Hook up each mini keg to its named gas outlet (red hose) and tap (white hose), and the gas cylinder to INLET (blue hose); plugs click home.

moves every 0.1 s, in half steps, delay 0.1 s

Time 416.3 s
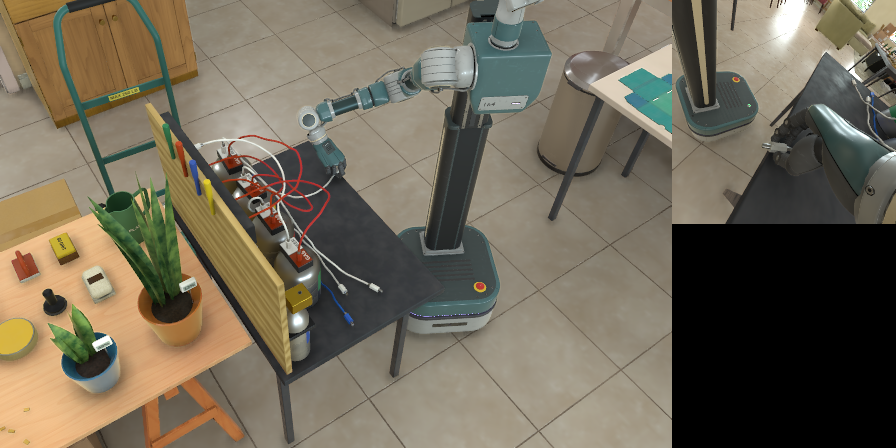C550 R506910644508599508565501424009t514531624i529553625m506559624r490540562l479540556e558841671

R502496498t504529489i493486495r500500497l500500498
R500486498t503528490i497485494m499490496l500500498
R502478498t503524492i497487495m499492497r500501497l500501498
R504482499t502519494i497488496m500493498l500501498
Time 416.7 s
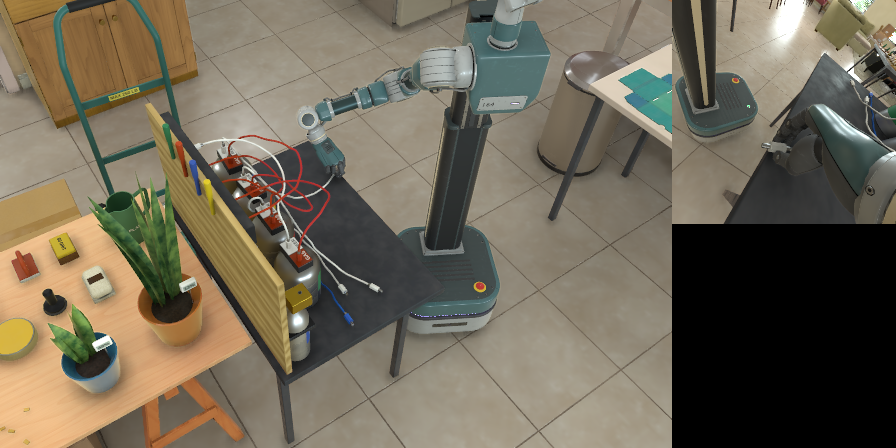C550 R505908643509599508565500424011t514532624i525555626m506559625r490540558l479540553e558840672

hold
Rr499501499l500501499
Ri496489496
hold
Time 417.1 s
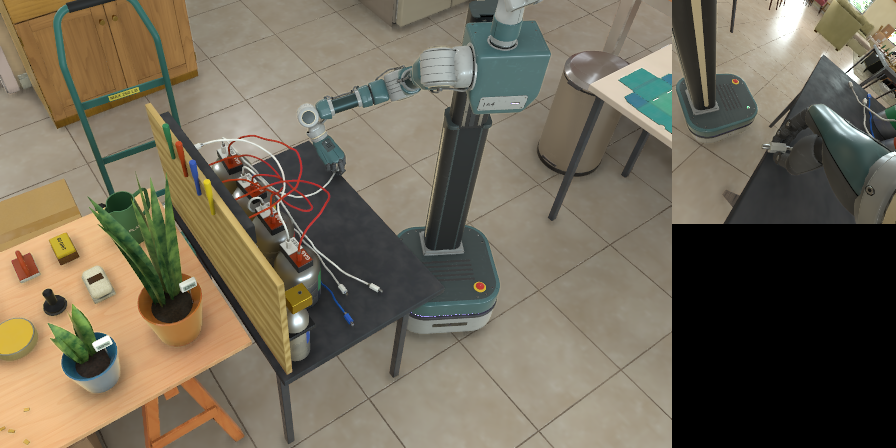C550 R506907644509599508565500424011t514532625i526555627m507560625r490541556l478542551e558840672

Rr500502499
R498496498500502500500
R482480503496516501500
R465466507494530499500
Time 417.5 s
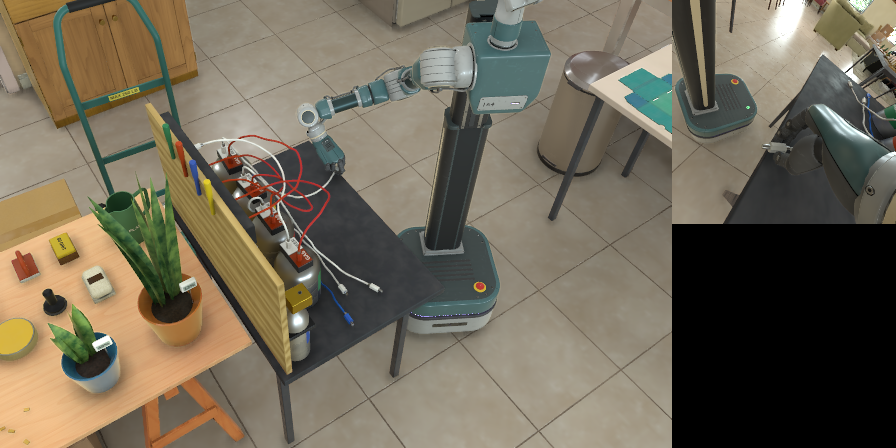C550 R504905644509599506562499421011t513532625i525555627m507560625r490543556l478542551e558839673

R457462511490538502500t503518495
R459466510488538504500
R463472512487538506500
R463476512485536508500
